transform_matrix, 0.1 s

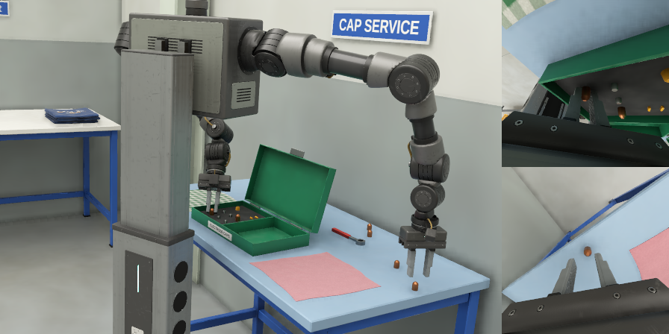R 153 -687 50, 0 0 -100, -65 76 0, 34. L 245 57 40, -45 -26 -85, 51 -86 -1, 15. Base. Camera -1343 -1088 659, 82 52 -23, 54 -84 5
right matrix: -0.760 -0.650 0.002 0.153 -0.650 0.760 -0.002 -0.687 0.000 -0.003 -1.000 0.050; gripper: 0.034
left matrix: 0.734 0.505 -0.454 0.245 0.433 -0.863 -0.260 0.057 -0.524 -0.006 -0.852 0.040; gripper: 0.015
base: 0.000 0.000 0.000

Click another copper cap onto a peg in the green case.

right matrix: -0.760 -0.650 0.001 0.146 -0.650 0.760 -0.001 -0.685 0.000 -0.002 -1.000 0.026; gripper: 0.030
left matrix: 0.731 0.505 -0.458 0.244 0.430 -0.863 -0.264 0.056 -0.529 -0.004 -0.849 0.041; gripper: 0.000
